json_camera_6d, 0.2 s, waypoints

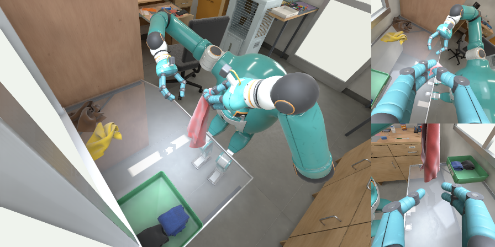R -37 -116 721, 36 93 0, -82 32 -47, 32, tips 0 -25 145, 12 25 146, -12 24 147. L 71 -85 509, -50 -14 86, 62 -74 24, 0, tips 0 4 145, 12 -1 147, -12 0 146. Base. Camera 1574, 12 -61 -78
{"right": {"position": [-0.037, -0.116, 0.721], "rotation": [0.437, -0.166, -0.884, -0.823, 0.322, -0.468], "gripper": 0.032, "thumb": [0.000, -0.025, 0.145], "index": [0.012, 0.025, 0.146], "middle": [-0.012, 0.024, 0.147]}, "left": {"position": [0.071, -0.085, 0.509], "rotation": [-0.602, -0.653, -0.459, 0.624, -0.744, 0.239], "gripper": 0.000, "thumb": [0.000, 0.004, 0.145], "index": [0.012, -0.001, 0.147], "middle": [-0.012, 0.000, 0.146]}, "base": [0.000, 0.000, 0.000]}

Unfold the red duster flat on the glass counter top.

{"right": {"position": [-0.035, -0.114, 0.719], "rotation": [0.440, -0.167, -0.882, -0.822, 0.322, -0.471], "gripper": 0.032, "thumb": [0.000, -0.024, 0.145], "index": [0.012, 0.024, 0.147], "middle": [-0.012, 0.024, 0.147]}, "left": {"position": [0.071, -0.085, 0.509], "rotation": [-0.512, -0.749, -0.420, 0.706, -0.646, 0.290], "gripper": 0.000, "thumb": [0.000, -0.019, 0.131], "index": [0.012, 0.018, 0.136], "middle": [-0.012, 0.017, 0.136]}, "base": [0.000, 0.000, 0.000]}
